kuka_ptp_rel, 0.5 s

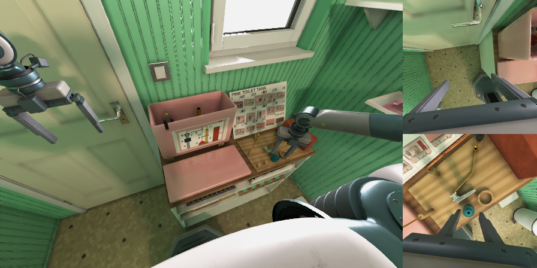R joints 91 94 -116 116 -102 68 -111, 369 -569 853, 0 0 -100, -69 -72 0, 56. L joints 105 49 -89 110 -76 98 -118, 554 261 1135, 0 0 -100, 0 -100 0, 128. Torso joints 746. Base. Head -20 48. Camera 129 -28 1469, 63 -23 -75, -34 -94 0

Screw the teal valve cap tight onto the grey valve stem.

R: PTP_REL {A1 -0.20, A2 -0.28, A3 -0.05, A4 0.01, A5 -0.12, A6 -0.22, A7 0.33}
L: PTP_REL {A1 -0.01, A2 -0.03, A3 -0.01, A4 -0.05, A5 -0.01, A6 0.00, A7 -0.02}
